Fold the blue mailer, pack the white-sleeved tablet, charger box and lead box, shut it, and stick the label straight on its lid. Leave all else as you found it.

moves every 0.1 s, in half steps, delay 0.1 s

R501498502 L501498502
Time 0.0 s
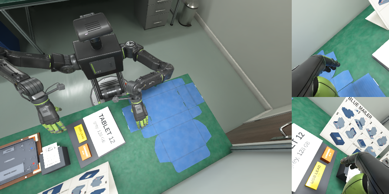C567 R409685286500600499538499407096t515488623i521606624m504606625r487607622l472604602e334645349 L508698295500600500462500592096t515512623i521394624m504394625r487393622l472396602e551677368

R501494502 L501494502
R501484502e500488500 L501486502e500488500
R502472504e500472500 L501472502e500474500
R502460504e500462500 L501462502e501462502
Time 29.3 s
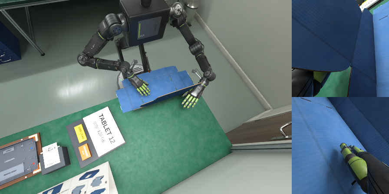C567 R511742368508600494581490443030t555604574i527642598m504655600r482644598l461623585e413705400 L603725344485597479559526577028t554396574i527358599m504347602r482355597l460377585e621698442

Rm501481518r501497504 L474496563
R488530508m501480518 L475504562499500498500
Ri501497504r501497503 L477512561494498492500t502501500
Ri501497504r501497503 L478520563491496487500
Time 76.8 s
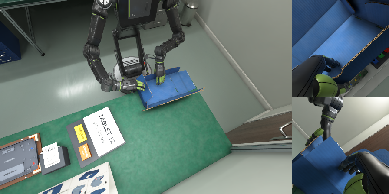C567 R509707348552585494579455540063t515509625i521586626m504589625r488590621l473589609e428686401 L545732389498600509476491597052t524459625i521394624m505390622r488393622l472396603e588698467

R548510516496494511500i500506499
R535524511496500511500
R511530504496502509500
R487530496495502507500
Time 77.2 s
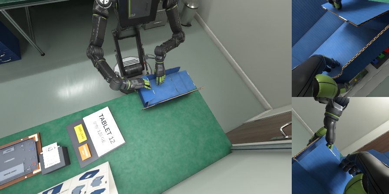C567 R517710351545589493581462544071t515504625i521592625m504590625r488590621l473589609e434685399 L546732389498600509476491597052t524459625i521394624m505390622r488393622l472396603e588698467

R475528490496502509500i500499501
R471526488494504510500i501494502
R479520490493502508500i501492502m500498500
R488514495i501489502
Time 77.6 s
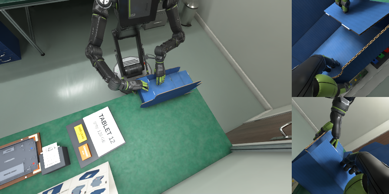C567 R513714349541590489584467544076t515504625i520598624m504592625r488590621l473589609e432686400 L546732389498600509476491597052t524459625i521394624m505390622r488393622l472396603e588698467

R501502497503500501500i501487502m501496500
R512488501508498494500i501486502m501496500
R525486505508496494500i501487501m500499500
R534496510502498499500i501491500
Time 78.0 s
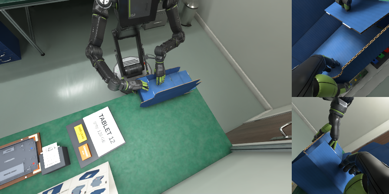C567 R514713350544589492582463544069t515504625i521588626m504588625r488590621l473589609e432686400 L546732389498600509476491597052t524459625i521394624m505390622r488393622l472396603e588698467

R530512510496502506500i500496499m500501500
R519524506494504510500i500501499
R509532504490504512500i500504500
R504538503487504514500i501503500
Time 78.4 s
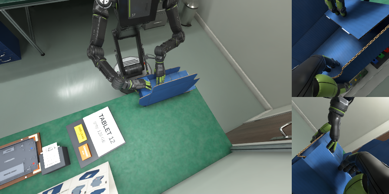C567 R518714352541591489584467544067t515504625i521583625m504589625r488590621l473589609e435687400 L545732389498600509476491597052t524459625i521394624m505389622r488393622l472396603e588698467

R500530500488504511500i501504501
R500530500i501503501
Ri502502501
hold
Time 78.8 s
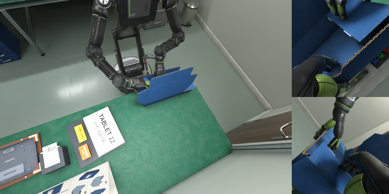C567 R518715351539591483585472544070t515504625i519589625m504589625r488590621l473590609e433687401 L545732389498600509476491597052t524458625i521394624m505389622r488393622l472396603e588698467

Ri503500501
R507518501503498505500i504499501
R509506500507496501500i504498501
R511494499510496497500
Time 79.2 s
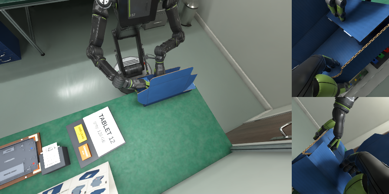C567 R518716352540591485584470544071t515504625i520592625m504589625r488590621l473590609e433688401 L545732389498600509476491597052t524458625i521394624m505389622r488393622l472396603e588698467

R509482500511498495500i503497501
R506482499507498496500i501498500
Rt500502500i499500500m500499500r500494500l500497500
R502508499497500504500t500508500i498498500m500498500l500497500
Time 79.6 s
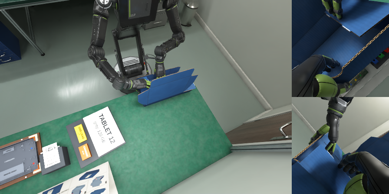C567 R520713352543590492582464544071t515503625i523588626m504589625r488590621l473589609e436687400 L546732389498600509476491597052t524459625i521394624m505390622r488393622l472396603e588698467

R500520500495502507500i498499500
R497528499489504510500m500498500l499501499
R496534500486504512500t501507500i499495500m500498500r500499500l499502499e480504505
R496528497489504510500m500498500r500498500l499501498
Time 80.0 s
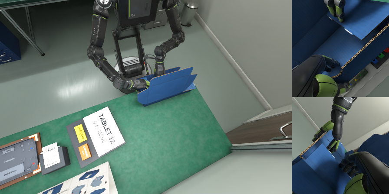C567 R519716352539591486585471544067t515507624i521591626m504587625r488584621l473583611e435687401 L546732389498600509476491597052t524458625i521394624m505390622r488393622l472396603e588698467

Ri500493500m500498500
Rm500498500r500497500l499500498
Rt500502500l500500499
Rl500499500
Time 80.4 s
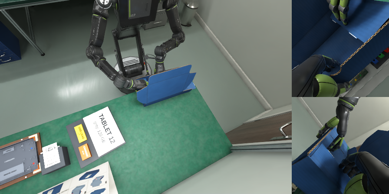C567 R518718352536592483586475544063t515510624i521590625m504585625r488582621l472583609e433687401 L546732389498600509476491597051t524458625i521394624m505390622r488393622l472396603e588698467

R497514499494502505500t501510499i500490500m500497499
R493524499483506511500t501512499m500496499
R489530496479508515500t501513499i500489500m500495500r500498500l500498500
R487530493479508515500t501505500i500492500r500496500l500496500
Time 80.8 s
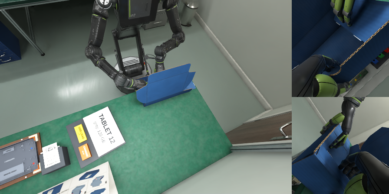C567 R517721351531592474588483544053t515516624i521586625m504582625r488581621l473582609e431688402 L546732389498600509476491597051t524458625i521394624m505390622r488393622l472396603e588698467

R488526486481508512500t500501500r500495500
R494518479483506506500t500501500i500492500m500496500r500496500l500496500
R498516474483506506500t500502500r500496500l500496500
R499516471483506506500t500503500i500493500r500497500
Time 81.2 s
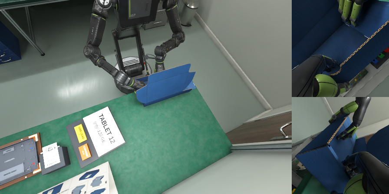C567 R515725348523589461591495541044t515520624i521581625m504578625r488576621l473577609e428689403 L546732389498600509476491597051t524458625i521394624m505390622r488393622l472396603e588698467

R501510479488504504500t500503500i500494500m500497500r500496500l500497500
Rt500504500i500493500m500497500l500497500
Rt500505499i499493499m500496499r500497500l500497500
R502500499t500506499i499492499m500496499r500497500l500497500
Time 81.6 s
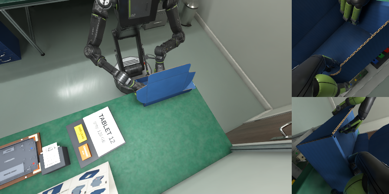C567 R515727345520587454592499539037t515524624i522577626m504575625r488571621l472573609e429689403 L546732389498600509476491597051t524458625i521394624m505390622r488393622l472396603e588698467

Rt500507499i499492499m500495500r500497500l500497500
R501500497t500506499i500492499m500496500
Rt501506499i500491499m500495500r500497500l500497500
Rt501506499i500491499m500495499r500497500l500497500
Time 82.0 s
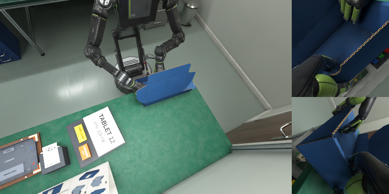C567 R515727345520587454592499538026t516531622i521573625m504571625r488568621l472570609e429689403 L546732389498600509476491597051t524458625i521394624m505390622r488393622l472396603e588698467

Rt501507498i500490498m500494499r500497500l500497500
R498500496t500508498i500489498m500494499r500497500l500497500
R496500493t500509498i499489498m500494499
R494500492t501511497i499489498l500498500
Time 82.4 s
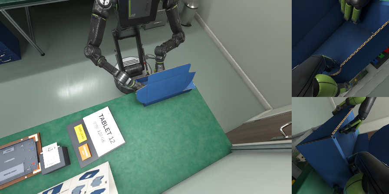C567 R515727345520587454592499539021t516533622i521571625m504568625r488565622l472566609e429689403 L546732389498600509476491597051t524458625i521394624m505390622r488393622l472396603e588698467

Rt501512496i499487497m500493498r500497499l500498500
Rt501513496i500486497m500492498
Rt501513495i500485496
Rt501514495i500484496m500491497
Rt501516494i499484496
Rm500491497
Rt501518493i499483495r500497499
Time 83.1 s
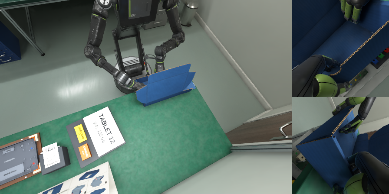C567 R515727345520587454592499539020t516535622i521571626m504568625r488565622l472564609e429689403 L546732389498600509476491597051t524458625i521394624m505390622r488393622l472396603e588698467

hold
Rt501519492i499482495m500490497r500496499
Rt501520492
Rt501521491i499481495m500489497
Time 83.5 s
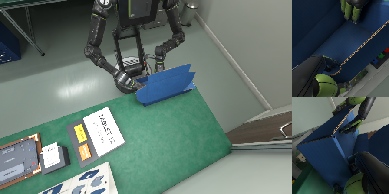C567 R515727345520587454592499539019t516535622i521570625m504568625r487565621l472564609e429689403 L546732389498600509476491597051t524458625i521394624m505390622r488393622l472396603e588698467

Rt502522490m501489496
Rt502523490i500480494r501496499
hold
Rt502525489i500479494m500488496r501495499
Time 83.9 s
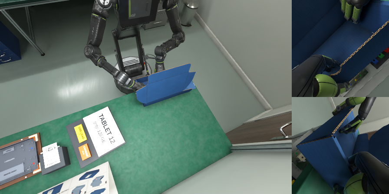C567 R515727345520587454592499539019t516535622i521570626m504568625r488565622l472564609e429689403 L546732389498600509476491597051t524458625i521394624m505390622r488393622l472396603e588698467

hold
Rt502527487i499478493
hold
Rt502528486i498477492m500488495r500494498
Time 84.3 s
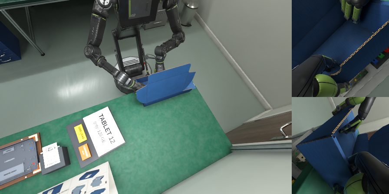C567 R515727345520587454592499539018t516535622i522570626m504567625r488564622l472564609e429689403 L546732389498600509476491597051t524458625i521394624m505390622r488393622l472396603e588698467

Rt503531485i498475492m501486495l500498500
hold
Rt503531484i500477492m501487496l500498500
Rt503531483m500488496r500496499l501497500
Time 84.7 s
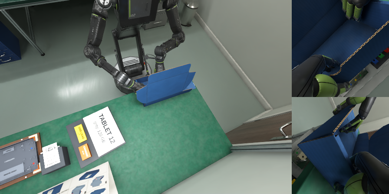C567 R514727344519587454592500539005t516541621i520561624m505561624r488561621l472562609e429689403 L546732389498600509476491597051t524458625i521394624m505390622r488393622l472396603e588698467

Rt503528485i500483494m500490497r500495499
hold
Rt503530483m500489496l500497500
R504506498
R504514498r501495498
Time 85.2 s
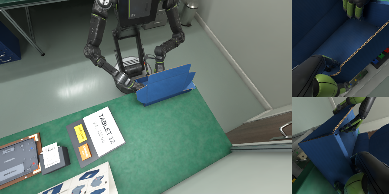C567 R514727344520587454592499539003t516541621i521559624m505560624r487560621l473560609e428689403 L546732389498600509476491597051t524458625i521394624m505390622r488393622l472396603e588698467

R502522499
R502528499m500490496l501497499
R503532496
R503532496t505530483i499481492r500497499 L505534509i500501500m498508505
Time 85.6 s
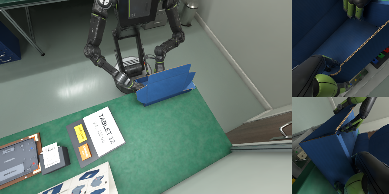C567 R514727344521586453592499539003t515541621i521559624m504559624r488560621l472559609e428689404 L545732389498600509476491597051t524457625i521394624m505389622r488393622l472396603e588698467

Lm497507505
L505536509i499502501m496507505
hold
Li500500501m496508505
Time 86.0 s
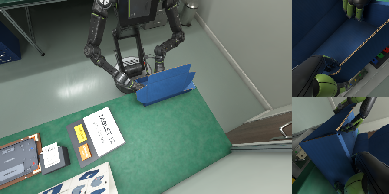C567 R514727344521586453592499539003t516541621i523559624m504559624r488560621l472559609e429689404 L545732390498600508476491597050t524456624i521395624m504388623r488393622l472396603e588698467

R504504494500500500500t504528486i497483493m500491496 Li501499500
R503510496501500502500t502513495i498493498m500496499r500499500l500499500
R504518498505502504500t500499500i500500499m500500499r500501500l500501500 L509538509
Rt499498500i500502500m500503500r500503500l500503500
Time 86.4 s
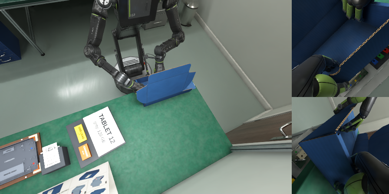C567 R514727344521586453592499539004t516540622i523559625m504559624r488560621l472559609e429689404 L545732389498600508476492597050t524457625i521395624m503389624r488393622l472396603e588698467

R502510499505500504500t500496500i501504500m500505500r500505500 L509536509
R502498499t500489501i500510501m500510501r500508500l500510500
R502488499t500486502i499511501r500507500l500509500
R504462498510504502500t500489502i498506501m500505501r500505501l500509500 L510534511m502507501
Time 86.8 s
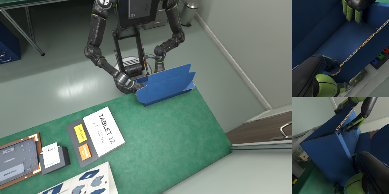C567 R514728344519587455592500539014t516535622i524564625m504565624r488565621l472563609e429689403 L545732389498600508476492597050t524457625i521394624m503390625r488393622l472396603e588698467

R504430495522512500500i498501500 Lm503510501
R509424495527520495500t500498501 Lm503514502
R511438499526524494500r500501500 L505532511
R513458504523524493500 Li499500500m501510505
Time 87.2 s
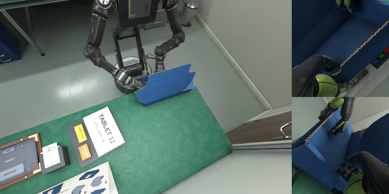C567 R515716344517592465595494530031t515524624i522570625m504570625r488570622l472572609e430685399 L546732389498600509476491597051t525458625i522394624m505390622r488393622l472396603e588698467

R514474506519522493500 Li499499500m499507505
R513484509517522494500
R516486510516524492500 Lm498505503
R518486509516526492500 Lm497508504
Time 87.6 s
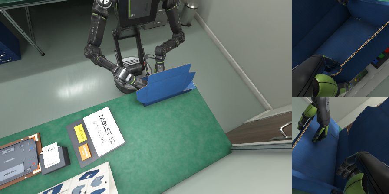C567 R517709346517596477598486511031t515524625i521570625m504570625r488571622l472572609e431684399 L546732389498600509476491597051t525458625i521395624m505390623r488393622l472396603e588698467

R517486507518526491500 Lm497508505
R515488508518526491500 Lm497508505
R516488510513526491500 Lm497508505
R518486509511528490500 Lm497508505
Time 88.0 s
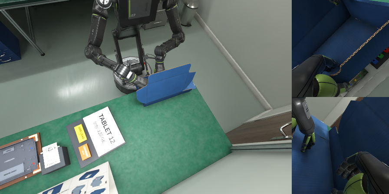C567 R520706349520597486597479489031t515524625i521570625m504570625r488571622l472572609e431686400 L545732389498600509476491597050t524458625i521395625m504390624r488393622l472396603e588698467

R517486507508528489500
R515488508504528491500
R514488506502528490500
R516492505500526491500
